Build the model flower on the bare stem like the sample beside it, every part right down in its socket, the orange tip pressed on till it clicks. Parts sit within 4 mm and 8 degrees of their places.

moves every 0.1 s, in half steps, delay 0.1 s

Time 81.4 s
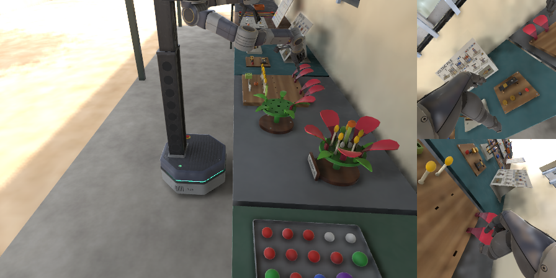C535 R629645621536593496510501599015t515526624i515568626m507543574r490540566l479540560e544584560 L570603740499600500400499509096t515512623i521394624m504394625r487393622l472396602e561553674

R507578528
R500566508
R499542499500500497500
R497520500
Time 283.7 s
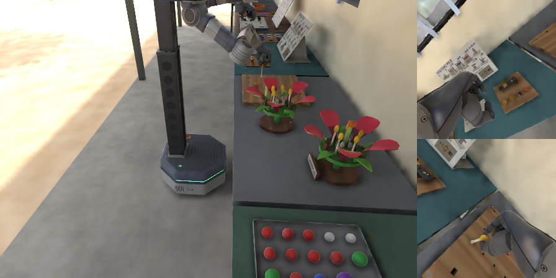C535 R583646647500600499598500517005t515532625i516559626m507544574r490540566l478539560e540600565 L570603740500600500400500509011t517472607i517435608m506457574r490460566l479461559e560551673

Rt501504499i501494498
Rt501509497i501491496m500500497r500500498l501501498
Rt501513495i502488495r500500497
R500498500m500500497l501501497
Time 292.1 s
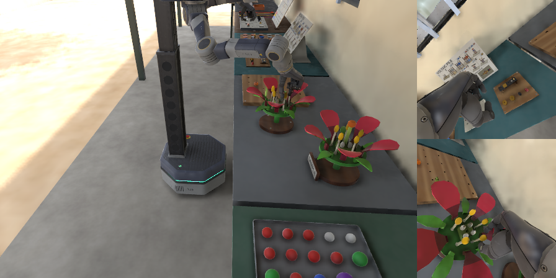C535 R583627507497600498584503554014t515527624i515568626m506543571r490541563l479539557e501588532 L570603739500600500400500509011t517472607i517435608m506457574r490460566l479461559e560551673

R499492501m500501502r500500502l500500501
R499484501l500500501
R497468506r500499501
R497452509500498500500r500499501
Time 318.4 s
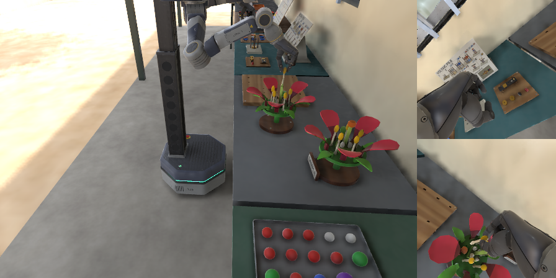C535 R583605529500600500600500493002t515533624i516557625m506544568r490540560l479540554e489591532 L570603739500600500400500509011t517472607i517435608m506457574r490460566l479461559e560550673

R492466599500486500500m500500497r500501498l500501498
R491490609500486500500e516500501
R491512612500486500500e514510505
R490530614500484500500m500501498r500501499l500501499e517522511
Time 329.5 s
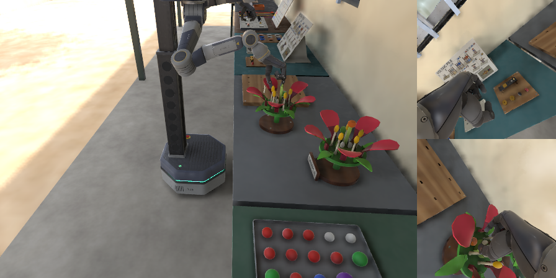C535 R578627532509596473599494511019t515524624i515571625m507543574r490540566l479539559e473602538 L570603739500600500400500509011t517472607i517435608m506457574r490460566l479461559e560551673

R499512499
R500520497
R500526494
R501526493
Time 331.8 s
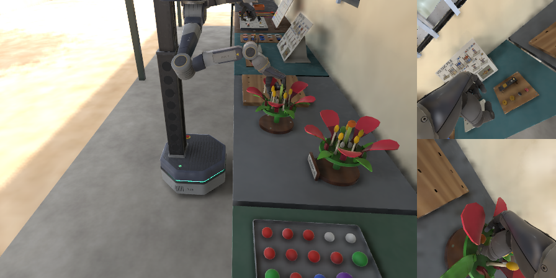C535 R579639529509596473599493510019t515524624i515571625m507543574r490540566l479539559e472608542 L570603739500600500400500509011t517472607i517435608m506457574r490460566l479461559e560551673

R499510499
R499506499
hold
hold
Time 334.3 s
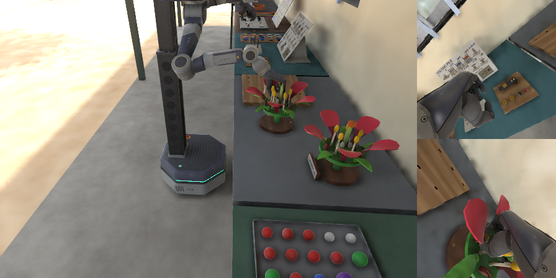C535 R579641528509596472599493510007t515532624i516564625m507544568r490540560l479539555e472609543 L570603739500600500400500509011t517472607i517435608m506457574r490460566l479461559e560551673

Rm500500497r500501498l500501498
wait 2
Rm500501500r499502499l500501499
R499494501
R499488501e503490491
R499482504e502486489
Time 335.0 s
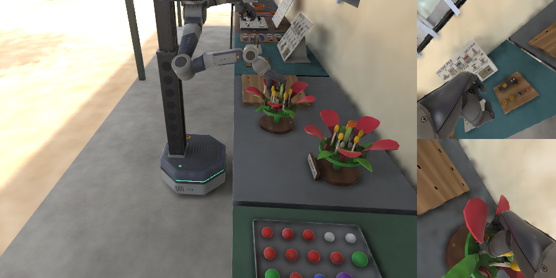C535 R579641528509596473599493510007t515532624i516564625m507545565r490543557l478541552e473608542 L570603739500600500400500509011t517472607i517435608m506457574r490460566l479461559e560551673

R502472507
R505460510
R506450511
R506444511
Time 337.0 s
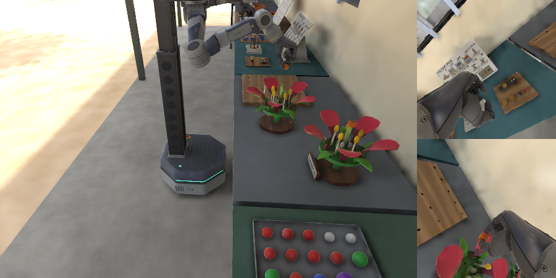C535 R590609546511598483594495533007t516532624i516564625m507545565r490543557l478541552e490590531 L570603739500600500400500509011t517472607i517435608m506457574r490460566l479461559e560550673

R525498553506474505500
R525498553506474505500
R525502553507474507500
R525506553507474507500e548492510
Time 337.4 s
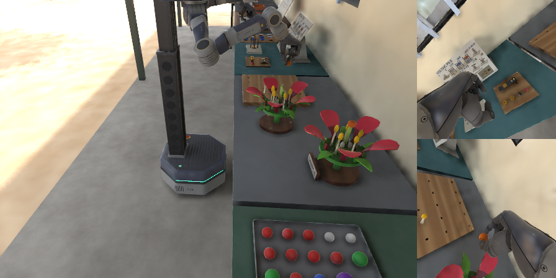C535 R595609558510599490586497551007t516532624i516564625m507545565r490543557l478541552e500589532 L570603739500600500400500509011t517472607i517435608m506457574r490460566l479461559e560551673

R525518553506472505500e549494512
R525534553506472505500
R525554553504474507500
R525572553503476508500
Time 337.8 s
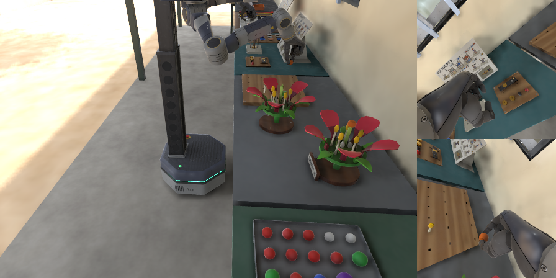C535 R601614570506600496573498568007t516533624i516564625m507545565r490543557l478541552e510589535 L570603739500600500400500509011t517472607i517435608m506457574r490460566l479461559e560551673

R522586547504478507500
R517592540503480506500e531532531
R512594528502486504500e521530528
R508594518501490501500e511534526
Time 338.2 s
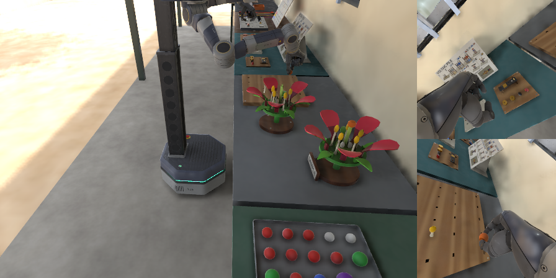C535 R606634581500600500560500580007t516533624i516564625m507545565r490543557l478541552e519597543 L570603739500600500400500509011t517472607i517435608m506457574r490460566l479461559e560551673

R502588510e502536524
R499578504e501530520
R497560503
R497542503
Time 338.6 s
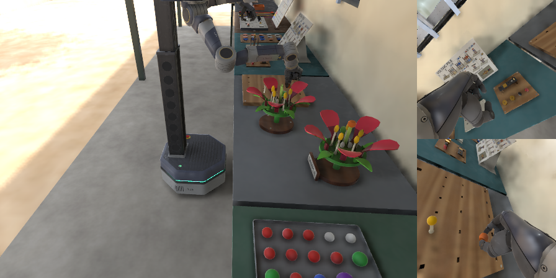C535 R607653582499600501557500582007t516533624i516564625m507545565r490543557l478541552e519604548 L570603739500600500400500509011t517472607i517435608m506457574r490460566l479461559e560550673

R499524501
R499510499
hold
hold
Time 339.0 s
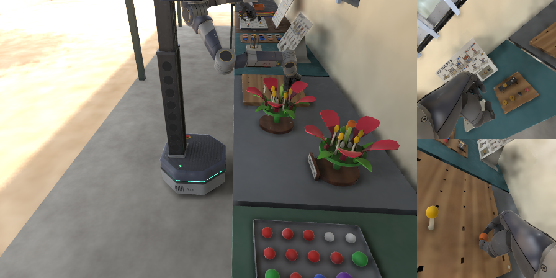C535 R607658582500600501557500582007t516533624i516564625m507545565r490543557l478541552e519605549 L570603739500600500400500509011t517472607i517435608m506457574r490460566l479461559e560550673

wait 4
R497500503
hold
R499504501
R499506501
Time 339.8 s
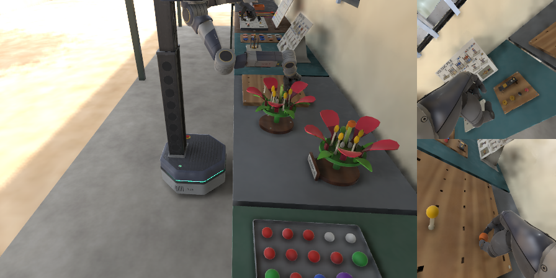C535 R607658582500600501557500582007t516533624i516564625m507545565r490543557l478541552e519605549 L570603739500600500400500509011t517472607i517435608m506457574r490460566l479461559e560551673

R499508501
R499508501
hold
R497500500
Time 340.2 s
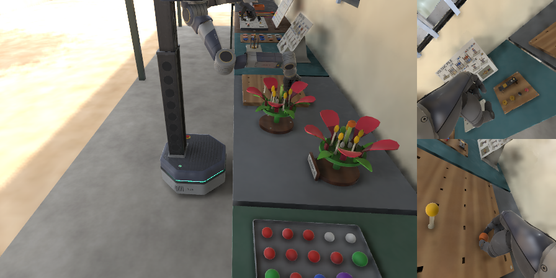C535 R607660582500600501557500582007t516533624i516564625m507545565r490543557l478541552e519606549 L570603739500600500400500509011t517472607i517435608m506457574r490460566l479461559e560551673

R497500500
hold
hold
hold
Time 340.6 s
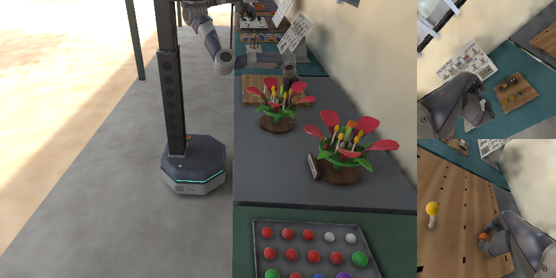C535 R607661582500600501557500582008t516532624i516564625m507545565r490543557l478541552e519606550 L570603739500600500400500509011t517472607i517435608m506457574r490460566l479461559e560551673

Rt500503499i500497499
Rt500499500i500499500
Rt500498500i500502500
Rt500498500i500503500
Rt500498500
Rt500497500m500500501r500499501l500500501
R499492501t500496500m500499505r500498503l500499504
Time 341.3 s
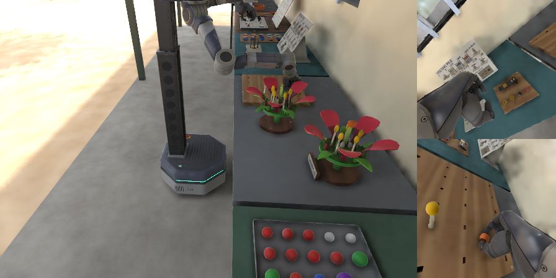C535 R607661582500600501557500582012t516529624i516567625m507545565r490542557l478541552e519606550 L570603739500600500400500509011t517472607i517435608m506457574r490460566l479461559e560551673

R499484501m500499507r500499503l500499503
R496466502i500501500m499500506r501497504l501498503
R496440502m499499503r500499505l501499503
R487420505500508500500m500500502l501499503e495470476
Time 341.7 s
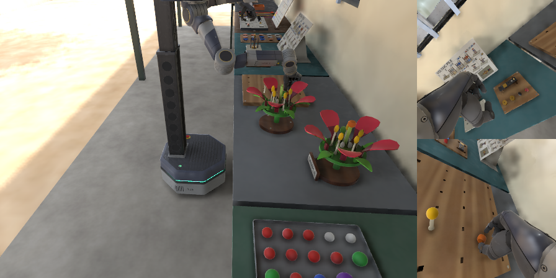C535 R607653582500600501557500582015t516526624i516568625m506544572r490539562l478539556e519604548 L570603739500600500400500509011t517472607i517435608m506457574r490460566l479461559e560551673

R474412511500518500500t499499501m500500502r500501503
R451424517499534501500i499500501l500500502
R429446524499550501500
R416468531500562500500r500500501
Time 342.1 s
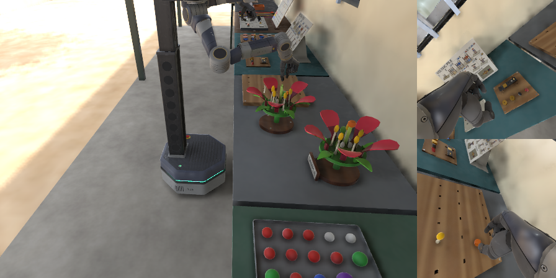C535 R600639585500600499572501570016t515525625i515569626m506543574r490540565l478539559e513601543 L570603739500600500400500509011t517472607i517435608m506457574r490460566l479461559e560550673

R409486536500564500500
R421500533501558501500e439534506
R441514525501544501500
R464528515500528500500
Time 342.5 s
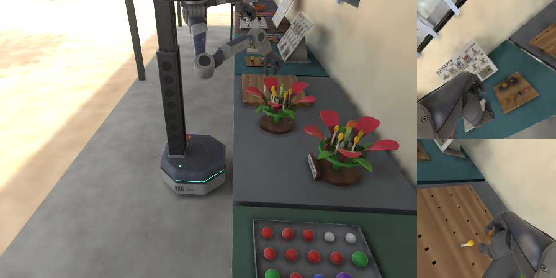C535 R582637591500600500595500532016t515525625i515569626m506543574r490540566l478539559e496608542 L569603740500600500400500509011t517472607i517435608m506457574r490460566l479461559e560551673

R483540509500514500500
R493540504
R497528500
R499512501
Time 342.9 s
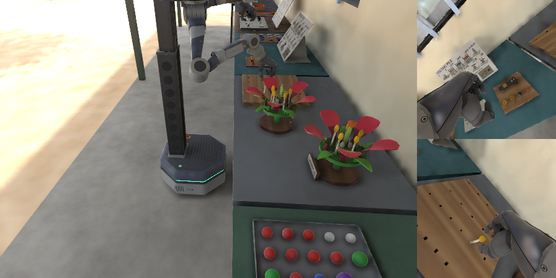C535 R579645592500600500597500523016t515525625i515569626m506543574r490540566l478539559e490614546 L570603739500600500400500509011t517472607i517435608m506457574r490460566l479461559e560551673

hold
R499500501
hold
hold
R497498500
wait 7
R499500501t500507500i500493500
R499502501
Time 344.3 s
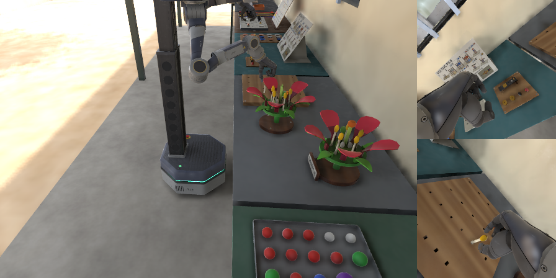C535 R579646592500600500597500523016t515525625i515569626m506543574r490540566l478539559e489615546 L570603739500600500400500509011t517472607i517435608m506457574r490460566l479461559e560551673

Rt500507499i501492499
Rt500506499i501492499
Rt500505500i501494500
Rt500501500i500499500
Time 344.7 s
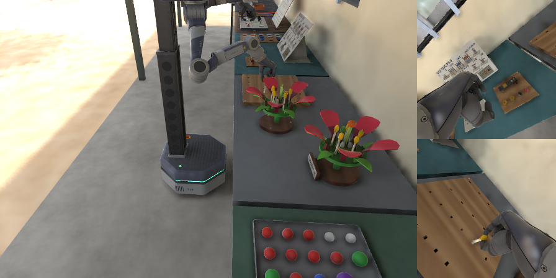C535 R579646592500600500597500523004t515533624i516560626m506544574r490540566l478539559e489615546 L570603739500600500400500509011t517472607i517435608m506457574r490460566l479461559e560551673

Rt501505498i501495498m500500499r500500499l501500499
Rt501507497i501494497m500500497r500500497l501500497
Rt501509497i501492497
Ri501492498m500500497r500500497l501500497
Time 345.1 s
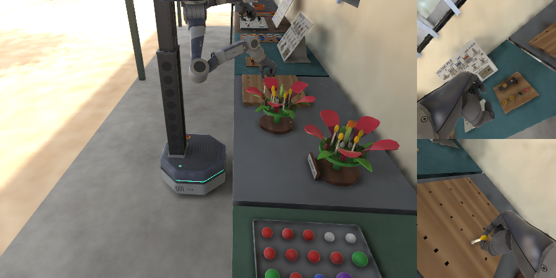C535 R579646592500600500597500523003t515534624i516559625m506544572r490540564l479539558e489615546 L570603739500600500400500509011t517472607i517435608m506457574r490460566l479461559e560551673

Rm500500497r500500497l501500498
Rm500500497r500500497l500500498
hold
R497498500t500508498m500500497r500501498l500501498
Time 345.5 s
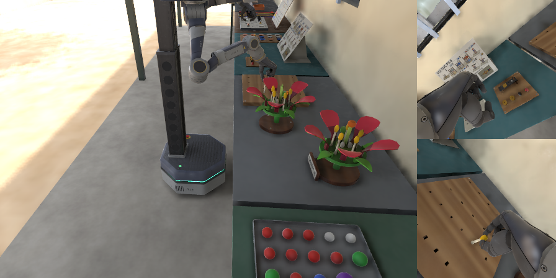C535 R579646592500600500597500523003t515534624i516558626m506544569r490540561l479539555e489615546 L570603740500600500400500509011t517472607i517435608m506457574r490460566l479461559e560551673

R497490500
R497478500
R499452501t501508498m500501498r499501498l500501499e522476482
R500428497e533464473
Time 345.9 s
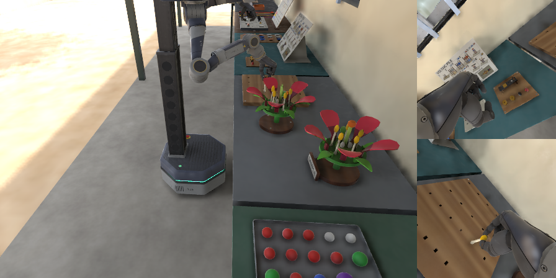C535 R579643592500600500597500523003t515533624i516558626m506544566r490541559l479540553e490614546 L570603739500600500400500509011t517472607i517435608m506457574r490460566l479461559e560551673

R499414483500502500500e532458472
R500410467500504500500e524454471
R501408443500508500500e514448470
R503408423500512500500e505446469
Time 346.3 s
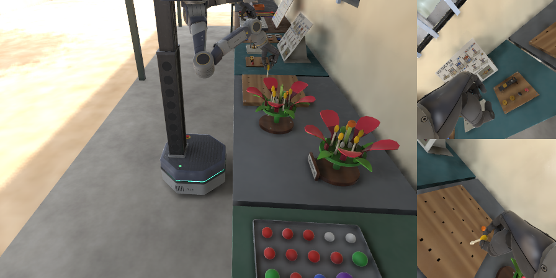C535 R580622585500600500598500520003t515534624i516558626m506545565r490541558l479541552e496603538 L570603740500600500400500509011t517472607i517435608m506457574r490460566l479461559e560551673

R504408411500512500500e500444470
R505412406500512500500e498444473
R505424406500514500500
R504442408500514500500
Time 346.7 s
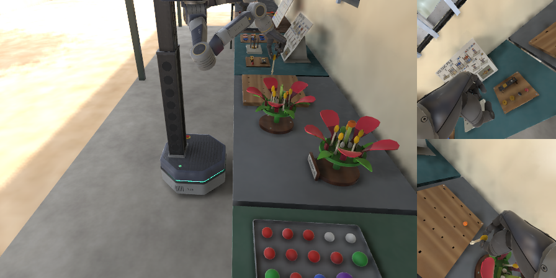C535 R581605567500600500599500511003t515534624i516558626m506545565r490541558l478541552e495594533 L570603739500600500400500509011t517472607i517435608m506457574r490460566l479461559e560551673

R504468408500512500500
R504492405499512501500e484488493
R505514406500514500500e483498498
R504534408500514500500e483512503
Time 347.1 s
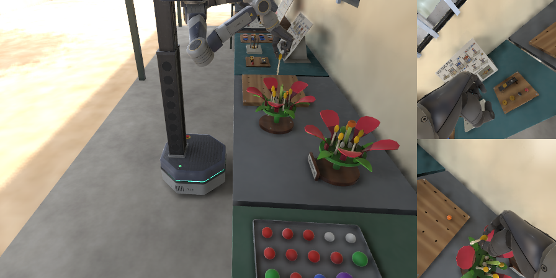C535 R582600546499600501600501502003t515534624i516558626m506545565r490541558l478541552e492589531 L570603739500600500400500509011t517472607i517435608m506457574r490460566l479461559e560551673

R503558415500512500500e483526509
R503574426499510499500e485534513
R502574450499508499500e489536515
R500564473e492532514
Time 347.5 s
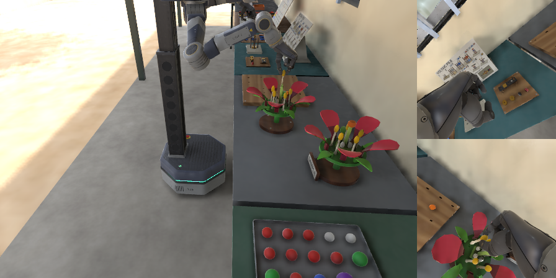C535 R584613528499600501600501493003t515534624i516558626m506545565r490541558l478541552e488594533 L570603739500600500400500509011t517472607i517435608m506457574r490460566l479461559e560550673

R498542490
R497520500
R497506503
hold
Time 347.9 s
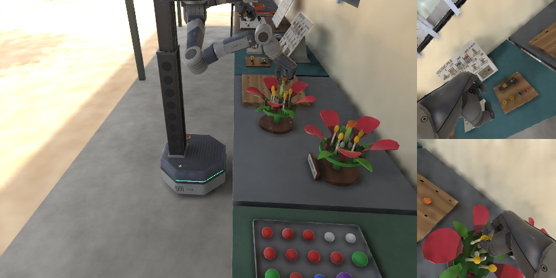C535 R584622526500600501600500492003t515534624i516558626m506545565r490541558l478541552e486599535 L570603739500600500400500509011t517472607i517435608m506457574r490460566l479461559e560550673

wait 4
R499500504
R500502506
R502506504
R500506503
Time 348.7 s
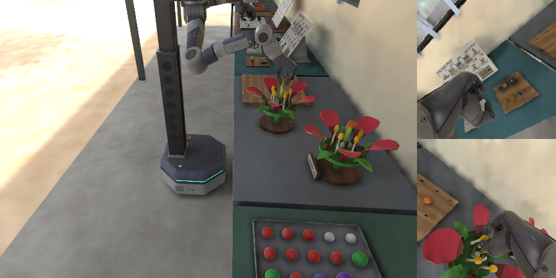C535 R584622526500600501600500492003t515534624i516558626m506545565r490541558l478541552e487599535 L570603739500600500400500509011t517472607i517435608m506457574r490460566l479461559e560550673

R499506501500494500500
R496506502499490499500
R497502503499492499500
R497500503
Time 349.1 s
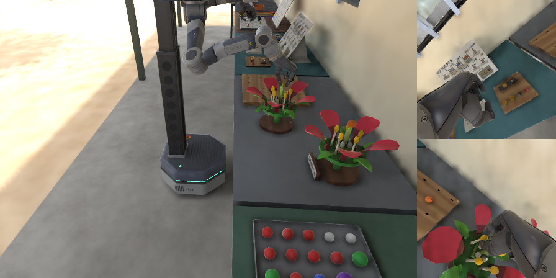C535 R584624526500600501600500496003t515534624i516558626m506545565r490541558l478541552e486600536 L570603739500600500400500509011t517472607i517435608m506457574r490460566l479461559e560550673

hold
hold
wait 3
R499504501
R499510501500498500500
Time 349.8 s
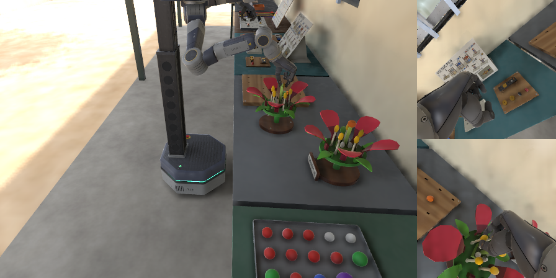C535 R584624526500600500600500497003t515534624i516558626m506545565r490541558l478541552e486600536 L570603739500600500400500509011t517472607i517435608m506457574r490460566l479461559e560550673

R497512503
R497510503
hold
hold
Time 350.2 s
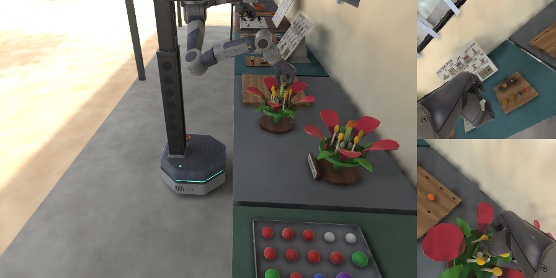C535 R584627526500600501600500498003t515534624i516558626m506545565r490541558l478541552e486602536 L570603739500600500400500509011t517472607i517435608m506457574r490460566l479461559e560550673

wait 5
Rt500504499i500496499
Rt500501500i500499500
R499496501t500498500i500501500
Rt500497500i500503500
Rt500496500i499504500
Rt500493500i499509500m500500502r500500502l500500502
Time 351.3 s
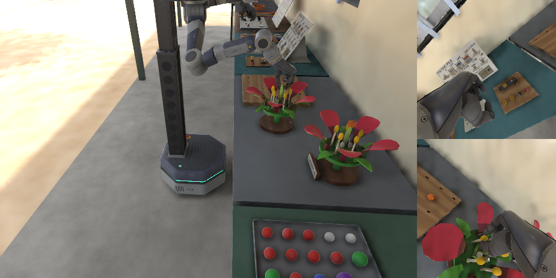C535 R584627526500600501600500498006t515531624i516560626m506545565r490541558l478541552e486601536 L570603739500600500400500509011t517472607i517435608m506457574r490460566l479461559e560550673

R497498503t500490500i499512500m500499505r500498503
Rm500500504r500499506l501497503
Rm500498505l501498503
Rm500499504l501499503
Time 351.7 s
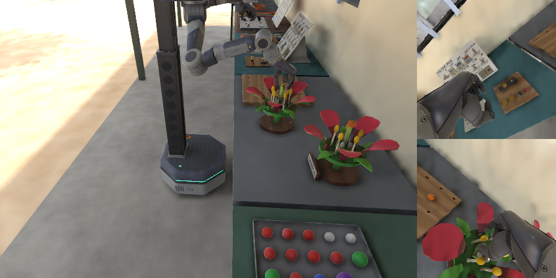C535 R584627526500600501600500498022t515521624i515572626m506545569r490540562l479539555e486601536 L570603739500600500400500509011t517472607i517435608m506457574r490460566l479461559e560550673

Rm500499504r500500502
Rr500500502l500500502
hold
hold
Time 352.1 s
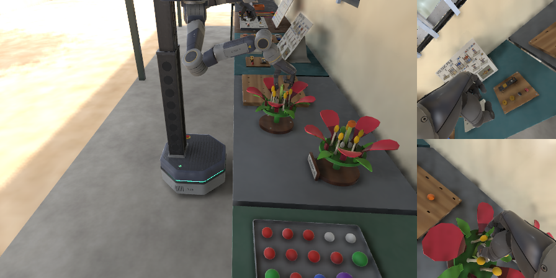C535 R584627526500600501600500498023t515520624i515573626m507543574r490540565l479539558e486601536 L570603739500600500400500509011t517472607i517435608m506457574r490460566l479461559e560550673

Rl500500501
hold
R499492501
R497484503
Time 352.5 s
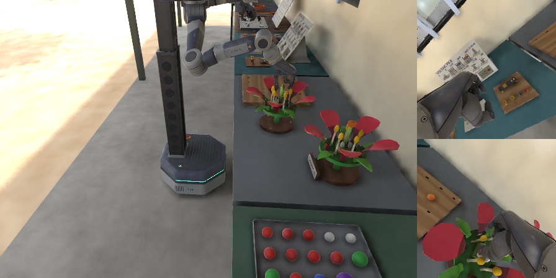C535 R584627526500600501600500498023t515520624i515573626m507543574r490540566l478539559e486601536 L570603739500600500400500509011t517472607i517435608m506457574r490460566l479461559e560550673

R497470503
R497456503e508474486
R502456510503502500500e509474487
R506472522508508500500e513488495
